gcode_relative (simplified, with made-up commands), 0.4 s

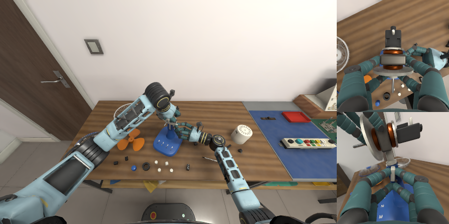R 506 -52 145, 46 89 -5, 86 -46 -23, 3, tips 19 -9 130, 19 10 131, -19 5 130, -19 -5 130. L 511 -7 241, 36 -19 -91, -47 -88 0, 46, tips 19 31 130, 19 -31 131, -19 -16 128, -19 17 128. Base. Head 0 47. Camera 134 -2 681, 68 0 -73, 0 -100 0

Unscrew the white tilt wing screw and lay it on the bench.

T1 G91 G1 X-4.3 Y-8.3 Z0.0 A0.0 B0.0 C0.0 S25.4
T1 M100 (thumb) 0.1 -22.2 5.5
T1 M100 (index) -0.5 28.4 9.7
T1 M100 (middle) 0.0 28.2 10.3
T1 M100 (ring) 0.0 -28.7 10.2
T2 G91 G1 X0.0 Y0.0 Z0.0 A0.0 B0.0 C0.0 S30.7
